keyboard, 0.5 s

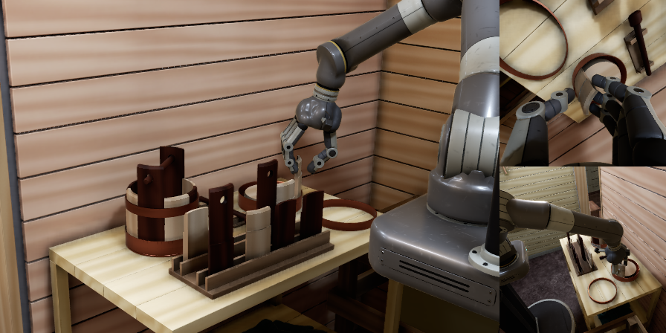R 147 509 1594, -24 97 7, -97 -23 -8, 27, tips 0 -26 176, 30 24 178, 0 24 178, -30 24 178. Base. Camera 630, 1 31 95, 100 -2 0

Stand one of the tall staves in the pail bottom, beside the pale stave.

> a7 r60 s17 i1 e3 l1 z3 thumb 0 -2 0 index 0 2 0 middle 0 1 0 ring 0 2 0
